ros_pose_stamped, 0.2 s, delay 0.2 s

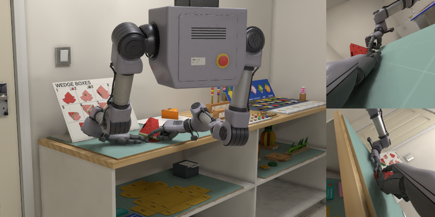R 498 -77 809, 57 27 -77, 29 82 50, 0, tips 32 78 95, 27 115 119, 5 41 64, -11 37 59, -27 36 54. L 511 79 758, 1 -40 -92, -1 92 -40, 29, tips 56 -104 74, 30 -142 98, 5 -154 102, -20 -144 98, -44 -122 85. Base. Camera -1326 659 1297, 91 -37 -17, -37 -93 0
right_pose: {position: {x: 0.4979, y: -0.0769, z: 0.8094}, orientation: {x: 0.217, y: 0.917, z: 0.209, w: 0.263}}
right_gripper: {position: 0.0000}
right_thumb: {thumb_x: 0.0324, thumb_y: 0.0779, thumb_z: 0.0948}
right_index: {index_x: 0.0270, index_y: 0.1149, index_z: 0.1192}
right_middle: {middle_x: 0.0050, middle_y: 0.0406, middle_z: 0.0637}
right_ring: {ring_x: -0.0112, ring_y: 0.0372, ring_z: 0.0592}
right_little: {little_x: -0.0268, little_y: 0.0362, little_z: 0.0544}
left_pose: {position: {x: 0.5112, y: 0.0787, z: 0.7584}, orientation: {x: -0.007, y: 0.979, z: -0.202, w: 0.004}}
left_gripper: {position: 0.0289}
left_thumb: {thumb_x: 0.0557, thumb_y: -0.1037, thumb_z: 0.0742}
left_index: {index_x: 0.0301, index_y: -0.1415, index_z: 0.0977}
left_middle: {middle_x: 0.0050, middle_y: -0.1536, middle_z: 0.1018}
left_ring: {ring_x: -0.0200, ring_y: -0.1442, ring_z: 0.0985}
left_little: {little_x: -0.0443, little_y: -0.1220, little_z: 0.0852}
base: {forward: 0.0000, left: 0.0000, turn_left: 0.000}

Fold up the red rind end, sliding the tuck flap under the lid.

right_pose: {position: {x: 0.4958, y: -0.0802, z: 0.7955}, orientation: {x: 0.220, y: 0.919, z: 0.196, w: 0.261}}
right_thumb: {thumb_x: 0.0324, thumb_y: 0.0775, thumb_z: 0.0947}
right_index: {index_x: 0.0239, index_y: 0.0826, index_z: 0.1263}
right_middle: {middle_x: 0.0050, middle_y: 0.0407, middle_z: 0.0638}
right_ring: {ring_x: -0.0110, ring_y: 0.0372, ring_z: 0.0591}
right_little: {little_x: -0.0266, little_y: 0.0362, little_z: 0.0544}
left_pose: {position: {x: 0.5091, y: 0.0779, z: 0.7530}, orientation: {x: -0.010, y: 0.982, z: -0.191, w: -0.001}}
left_gripper: {position: 0.0135}
left_index: {index_x: 0.0292, index_y: -0.1373, index_z: 0.1020}
left_middle: {middle_x: 0.0050, middle_y: -0.1488, middle_z: 0.1070}
left_ring: {ring_x: -0.0202, ring_y: -0.1416, ring_z: 0.1002}
left_little: {little_x: -0.0440, little_y: -0.1219, little_z: 0.0850}
base: {forward: 0.0001, left: -0.0001, turn_left: 0.000}
